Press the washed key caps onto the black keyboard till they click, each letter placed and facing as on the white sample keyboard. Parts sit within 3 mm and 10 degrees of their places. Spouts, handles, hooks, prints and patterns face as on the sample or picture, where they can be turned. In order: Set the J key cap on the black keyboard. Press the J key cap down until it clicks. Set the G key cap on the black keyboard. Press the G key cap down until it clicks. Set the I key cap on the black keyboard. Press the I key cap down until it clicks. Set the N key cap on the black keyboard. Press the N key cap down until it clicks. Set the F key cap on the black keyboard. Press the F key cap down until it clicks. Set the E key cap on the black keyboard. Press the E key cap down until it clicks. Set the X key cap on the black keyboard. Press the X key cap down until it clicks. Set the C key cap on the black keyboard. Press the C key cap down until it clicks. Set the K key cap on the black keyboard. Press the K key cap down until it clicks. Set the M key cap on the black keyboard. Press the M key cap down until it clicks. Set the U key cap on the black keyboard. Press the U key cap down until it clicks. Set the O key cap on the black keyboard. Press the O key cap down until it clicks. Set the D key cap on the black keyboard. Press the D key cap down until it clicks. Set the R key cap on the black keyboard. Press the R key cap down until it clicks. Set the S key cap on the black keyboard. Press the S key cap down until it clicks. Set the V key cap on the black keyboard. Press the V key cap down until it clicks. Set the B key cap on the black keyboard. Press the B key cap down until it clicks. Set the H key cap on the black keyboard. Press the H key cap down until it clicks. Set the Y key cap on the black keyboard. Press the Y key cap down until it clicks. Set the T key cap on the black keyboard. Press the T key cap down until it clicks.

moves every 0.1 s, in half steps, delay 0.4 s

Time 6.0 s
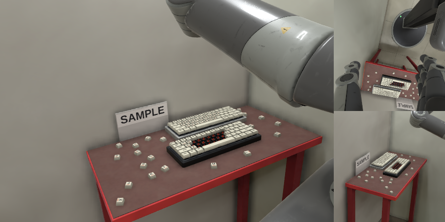C523 R603529376500600500421500439152t500408676i530590678m500590678r470590678e514503382

hold
Ri500503499r500503499
Ri500513494r500513494
Ri500520490r500520490
Ri500528483r500528483
Ri500522485r500522485
Ri500512491r500512491
Ri500506495r500506495
Ri500503497r500503497
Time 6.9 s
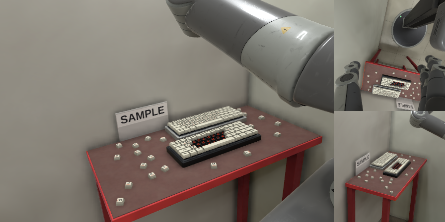C523 R603529376500600500421500439152t500408676i530606671m500590678r470606671e514503382

Rt500501500m500499500
R492502501500496500500t500509500m500491500
R479506502500490500500t500512500m500488500e469490478
R457512504500478500500t500511499m500489499e440478452
R430520505500466500500t500509499m500490499e418484434
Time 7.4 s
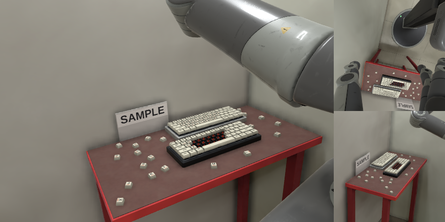C523 R603529376500600500421500439152t500407676i530623659m500590678r470623659e514503382

R413526507498460500500t500508500m500489500
R409528508498456500500t500507500m500488500
R409528508500454502500t500507500m500488500
R407528509500454502500t500507500m500488500
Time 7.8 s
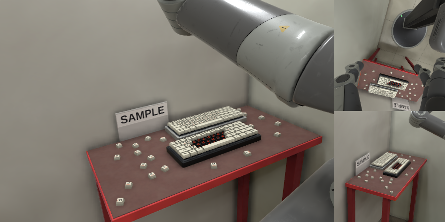C523 R598531377500600500427500432136t500418676i530621660m500578678r470621660e507501377

R405528509498454502500t500507500m500488500
R405528509498454502500t500508500m500488500
R407528507500454502500t500509500m500488498
R409528510500454502500t500509499m500488492
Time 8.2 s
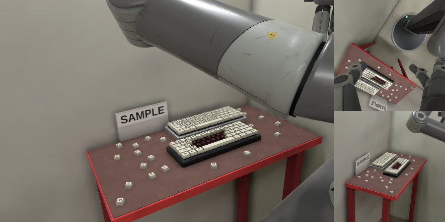C523 R579537378500600500453500412114t500427676i530621660m500564678r470621660e488503360

R409528510500454502500t500510500m500488487
R407528509500454502500t500510500m500488485
R407528509500454502500t500510500m500489490
R407528509500454502500t500509498m500489495
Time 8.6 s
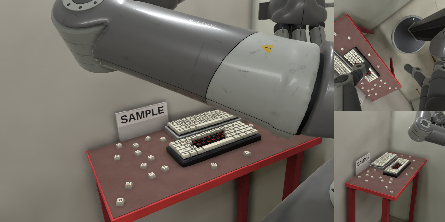C523 R558544380501600499487499401091t500435676i530621660m500550678r470621660e474509341

R407528509500454502500t500511491
R407528509500454502500t500512486m500495499
R407528509500454500500t500512484
R407528509500454500500t500511489
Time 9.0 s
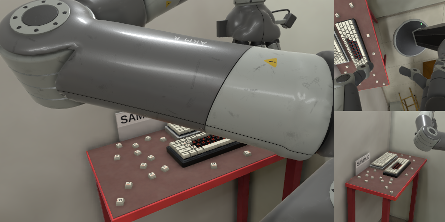C523 R537550382501600498523498403064t500446676i530621660m500533662r470621660e466514322

R407528509500454502500t500509494m500499500
R407528509500454502500t500507499
R406528511500454502500t500506500e498524469
R406528511500454500500t500497502i500503497m500497499r500503497e498526475
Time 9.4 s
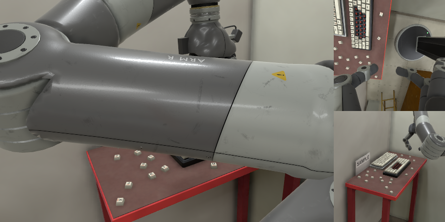C523 R516556384502600498556497417042t500461663i530621660m500526660r470621660e464519308

R407528509500454500500t500502500i500505496m500499500r500505496e500520480
R407528509500456502500t500502500m500501500e499520482
R415526509500458502500i500504497r500504497e499520492
R425524509502462502500i500501499m500501500r500501499e499520492
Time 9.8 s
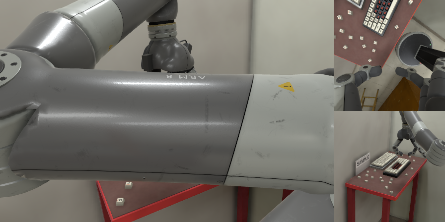C523 R495563386503600498581496442031t500471657i530621660m500525660r470621660e463524299

R442522508502470502500
R460520505500480502500
R479516504500490500500
R491508502i500502498r500502498
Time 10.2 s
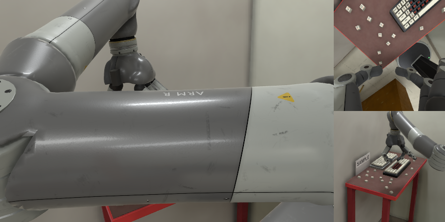C523 R475569388505600498596495473030t500472658i530625657m500525660r470625657e463528295

hold
R502500500
Ri500503497r500503497
hold
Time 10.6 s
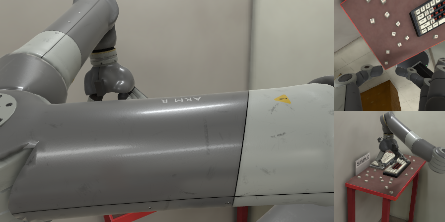C523 R465574389505600499599495490029t500472658i530623659m500525660r470623659e463531295

hold
Re499490496
hold
Re502456488
Re504436487
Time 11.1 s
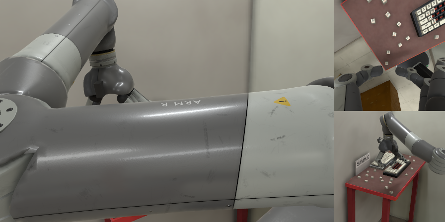C523 R465574389505600499599495490029t500473658i530623659m500525660r470623659e463532295

Re506440489
Re506450487
R500500500e508450489
Re511444496
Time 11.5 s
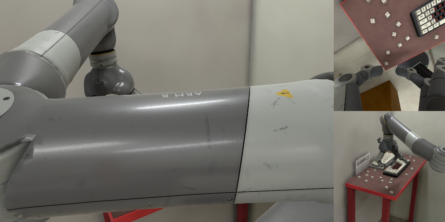C523 R465574390505600499599495490029t500473658i530622659m500525660r470622659e463527294

Re513444496
Re513448496
Re515448497
Re518444501
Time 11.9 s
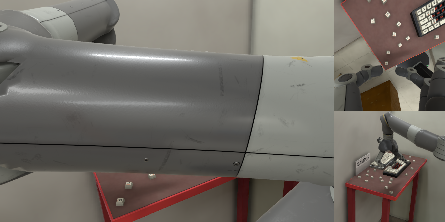C523 R465574389505600499599495490029t500473658i530622659m500525660r470622659e464514292

Re520446502
Re520448504
R500500500e521450506
R500508500e515466505
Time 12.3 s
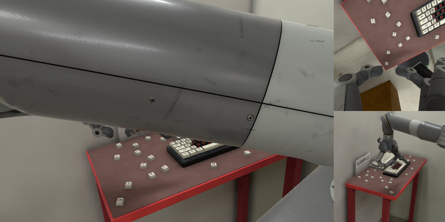C523 R465574390504600499599495490029t500473658i530622659m500525660r470622659e467502292

R502522500e506488503
R502546500
R502566500
R500580500
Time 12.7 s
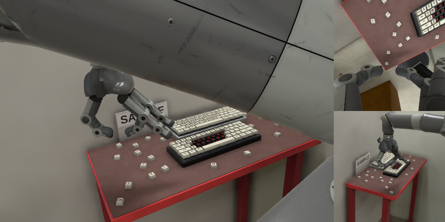C523 R465574390504600499599495490029t500473658i530622659m500525660r470622659e472490293

R500584500
R502578500
R502566500
R502552498
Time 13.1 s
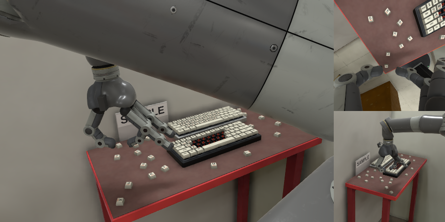C523 R465584390505600499599495490029t500473658i530622659m500525660r470622659e471492294

R500536498
R500520500
R500508500
hold
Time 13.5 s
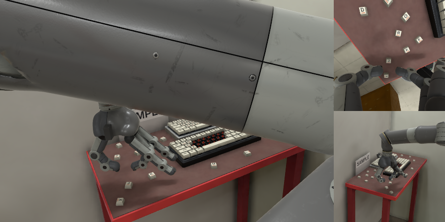C523 R465601390505600499599495490029t500473658i530622659m500525660r470622659e467502296

R500500500
hold
hold
R500514500t500507500i500502498m500493500r500502498
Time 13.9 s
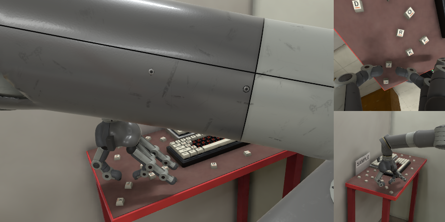C523 R465606390505600499599495490029t500473658i530622659m500525660r470622659e466505297

R500528500t500512500m500488500e494522501
R502526500500498500500e494522499
R502514500t500501499i500502498m500498499r500502498
R502504500t500499500i500503497m500498500r500503497
Rt500497500m500499500
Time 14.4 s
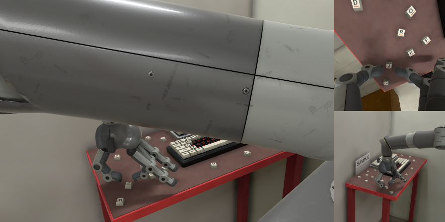C523 R465609389505600499599495490023t500475658i530622660m500522660r470622660e466506297

Rt500499499i500501499m500496499r500501499
Rt500503500i500504496m500498500r500504496
Rt500502500i500504496m500499500r500504496
Rt500503499i500502498m500499499r500502498
Rt500502499i500499500m500497499r500499500
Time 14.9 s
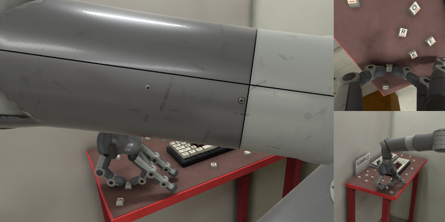C523 R465611390505600499599495491011t500480658i530621661m500515660r470621661e465509297

Ri500499501r500499501
hold
R500498500i500501499r500501499
hold
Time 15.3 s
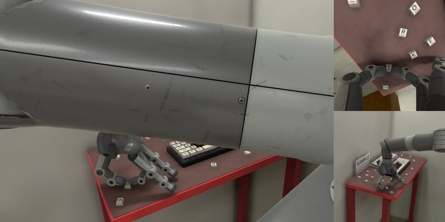C523 R465611390505600499599495491009t500481658i530619662m500513660r470619662e465509297

R500494500
R500486500i500498501r500498501
R504472503i500497502r500497502
R509460506500498500500i500496503r500496503
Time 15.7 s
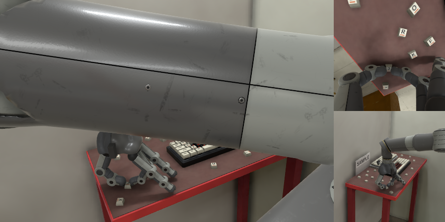C523 R465611390505600499599495491009t500481658i530617664m500513660r470617664e465509297

R523452516500494500500i500496503r500496503
R541454530500490500500
R561468544500486500500
R574486550500484500500
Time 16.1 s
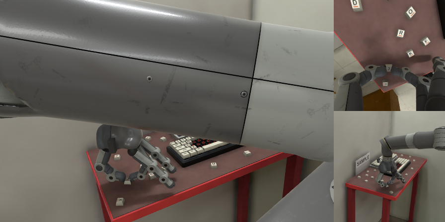C523 R466607390504600500599495491009t500481658i530614665m500513660r470614665e466506297

R579496555500482498500e509484561
R581498556500482498500e511490565
R581500556500482498500e514488568
R581500556500482498500e520486571
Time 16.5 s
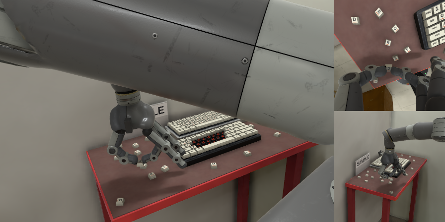C523 R476598397504600500600496500009t500481658i530611668m500513660r470611668e468498302

R581500556500482498500e522488571
R581500556500482498500e524490571
R581498558502482500500e528490570
R581498556502482500500
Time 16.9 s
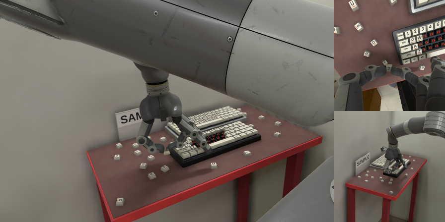C523 R494598410505600501599495514009t500481658i530611668m500513660r470611668e471494317

R581500556500482498500
R577500555500482498500
R570502549502484498500
R562506540502488498500
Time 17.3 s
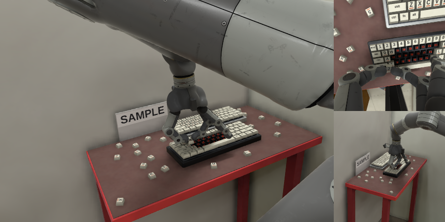C523 R512598422505600502596495528009t500481658i530611668m500513660r470611668e477491333

R542512528502492500500
R525518519500494500500
R513512508
R504506501e494510499
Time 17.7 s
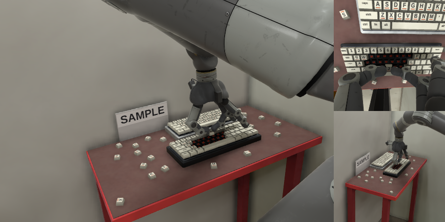C523 R529599434506600503591493540009t500481658i530611668m500513660r470611668e486490349

R500502498
hold
hold
R500506500502500498500
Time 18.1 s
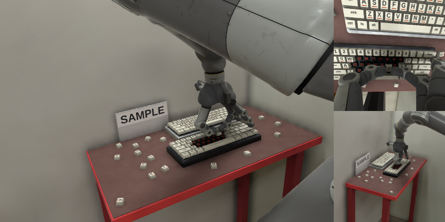C523 R534602437506600502590494544009t500481658i530611668m500513660r470611668e490491355

R500510500503500496500
R500510500
R500506500
hold
hold
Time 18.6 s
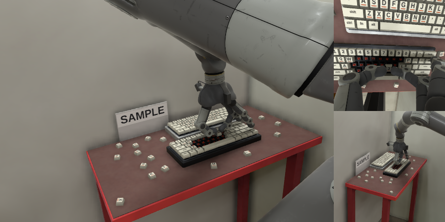C523 R534602437507600503590493544009t500481658i530611668m500513660r470611668e488493355

R500502500t500501500
Rm500499500
Rt500499500m500501500
Rt500498500m500503500
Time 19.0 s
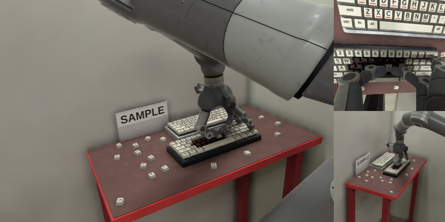C523 R534604437508600504590492544009t500481658i530611668m500513660r470611668e488494355

Rt500496500m500504500
R500498500t500491500i500506496m500511500r500506496
R502494500503500496500t500493500i500510493r500510493
R502490500503500492500i500510492r500510492
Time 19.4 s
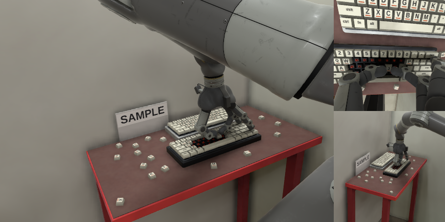C523 R534604437508600504590492544009t500481658i530611668m500513660r470611668e488494355

R502490500503500492500
R502492500503500494500i500505496r500505496
hold
R500500500500500498500i500505496r500505496
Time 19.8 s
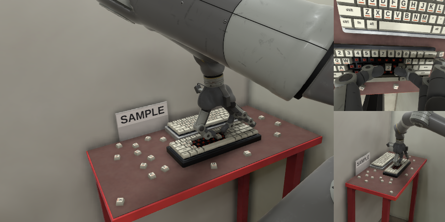C523 R534603437509599505589489544026t500474658i530618663m500523660r470618663e487494354

hold
hold
R515500507
R528500513i500502498r500502498
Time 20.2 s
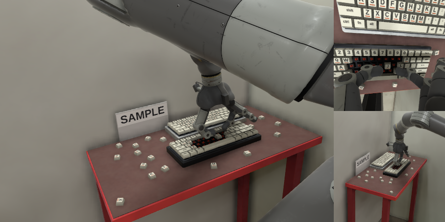C523 R535602437513599507589486543029t500473658i530623659m500525660r470623659e485494352

R526502513
R515504507
R506510501i500503497r500503497
R502520500500500498500
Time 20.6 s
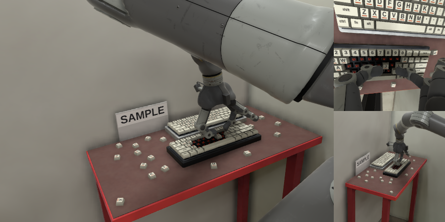C523 R537602438513599507589485543029t500472658i530623659m500525660r470623659e485495352

R502528498503500496500
R503538496503500494500
R505536497
hold
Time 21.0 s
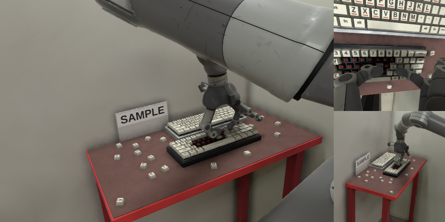C523 R540603440513599506589485543029t500473657i530622659m500525660r470622659e488495356

Rt500494508
Rt500493509
R506526499t500492510
R506506501498502498500t500491511
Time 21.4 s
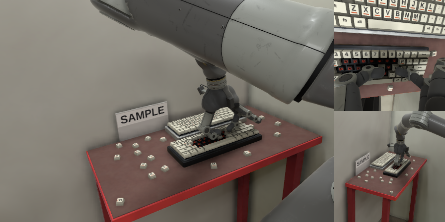C523 R539605439514599508589484543025t500477651i530622659m500525660r470622659e487496355

R508484503498500500500t500490512
R508476503498496500500t500490510e502492498
R511476506500490498500t500493506e502490498
R532478516500474498500t500501498
R557484525496456497500t500505495
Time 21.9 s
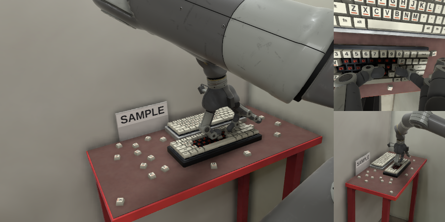C523 R539604440513599507589485543026t500476655i530622659m500525660r470622659e488495356

R570492531496446499500t500505494
R571498535496442499500t500504496
R573498534496442497500t500502498
R571500533496442497500
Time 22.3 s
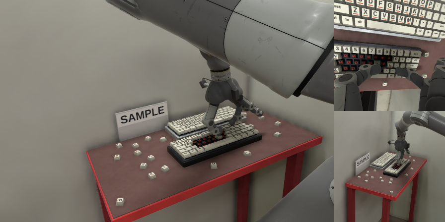C523 R543599442512599507584486552035t500467664i530622659m500525660r470622659e491492357

R571500533498442498500e570486541
R573500534498442498500e570490537
R573498534499442496500e573492536
R573498534499442496500e573494532
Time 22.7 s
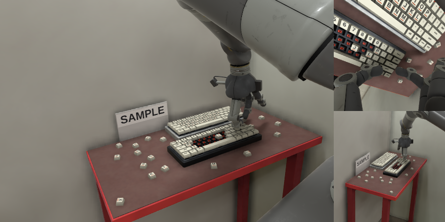C523 R559598449510599508554487583029t500473658i530622659m500525660r470622659e506485368

R572502531499442496500
R570504531499442496500
R562512530501450496500
R551524523500460498500
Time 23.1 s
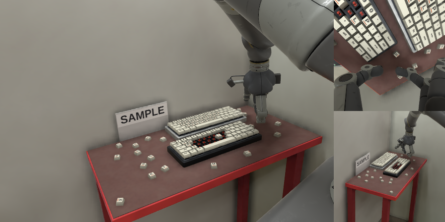C523 R575598456508599510512489599029t500473658i530622659m500525660r470622659e522482376

R532532514500474498500
R515532507502488498500
R504522501
R500510500500500500500
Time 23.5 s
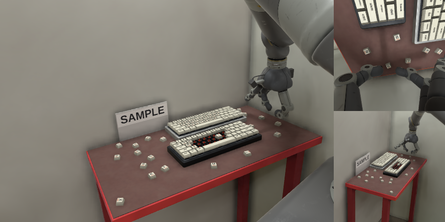C523 R590600464506599512469490595029t500473658i530622659m500525660r470622659e538483383

hold
hold
hold
R500514498t500507500i500502498m500492500r500502498
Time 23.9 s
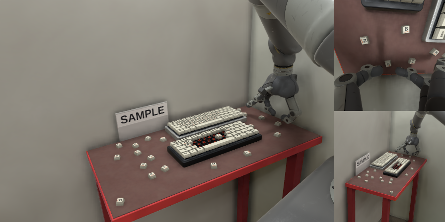C523 R595606465505599513457490590029t500473658i530622659m500525660r470622659e544486386

R500528500t500511500m500488500
R500528500t500511500
R500516500t500500499m500498499
Rt500500499i500499500m500498498r500499500
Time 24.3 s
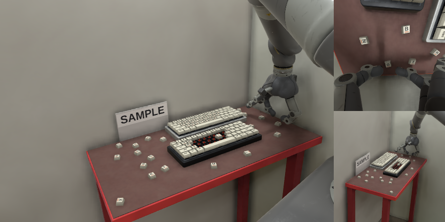C523 R594606466505599513457491590029t500473658i530622659m500525660r470622659e544487386

Rt500497499i500503497m500498499r500503497
Rt500499499i500501499m500496499r500501499
Ri500501499m500497500r500501499
Rt500500501i500506495m500501501r500506495
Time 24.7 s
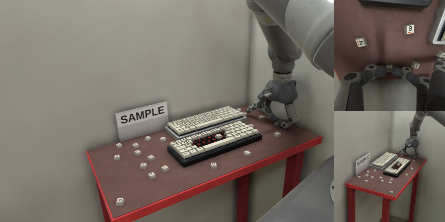C523 R595611466505599513457491590010t500482658i530621660m500515660r470621660e545489388

Rt500502500i500505496m500499500r500505496
Rt500503500i500503498r500503498
Ri500498502r500498502
Ri500496503m500498499r500496503
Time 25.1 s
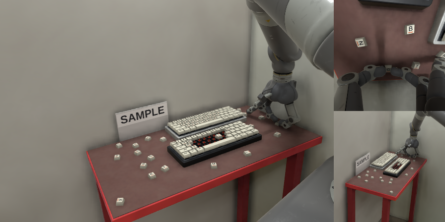C523 R594611466505599513457491590010t500480657i530618663m500513659r470618663e545489388

Ri500497502r500497502
Ri500498501r500498501
R500498500i500496503r500495503
R500496500i500494504r500494504
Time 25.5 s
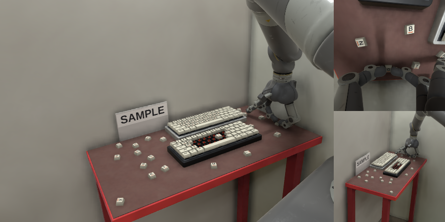C523 R594611465505599513457491590010t500480658i530620661m500513659r470620661e545489388

R500492500
R498486500e492496497
R496472499e487488492
R491460496500506500500
